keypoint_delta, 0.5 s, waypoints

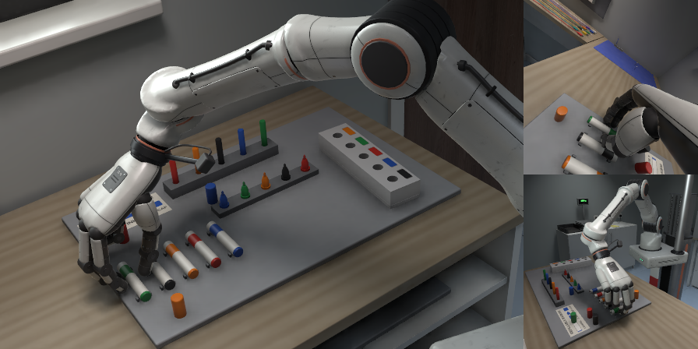R -285 821 949, 0 100 -3, -84 -1 -54, 24, tips 22 44 176, 34 90 178, 9 89 178, -14 57 94, -30 56 85. Base. Camera 858, -5 56 82, 100 9 0

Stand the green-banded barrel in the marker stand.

R500505500489501493509501506t499507500i500495500m501496500r500500500l500500500 B500500500
